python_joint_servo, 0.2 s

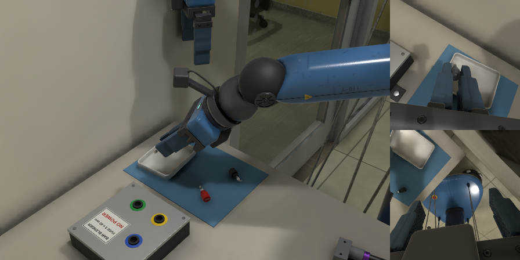R joints -17 7 106 0 -113 17, 449 -100 994, 0 0 -100, 0 -100 0, 94. L joints -17 -2 83 16 -37 158, 532 37 874, 61 -36 -70, -51 -86 1, 13. Torso joints 818. Camera 630 657 1369, -19 -78 -59, -97 23 1
right.servo_j([-0.303, 0.121, 1.850, 0.000, -1.972, 0.303])
right.gripper.move(0.094)
left.servo_j([-0.300, -0.037, 1.443, 0.279, -0.648, 2.758])
left.gripper.move(0.013)
torso.move(0.818)

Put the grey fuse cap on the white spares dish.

right.servo_j([-0.303, 0.122, 1.849, 0.000, -1.971, 0.303])
left.servo_j([-0.364, -0.041, 1.346, 0.315, -0.471, 2.740])
left.gripper.move(0.000)
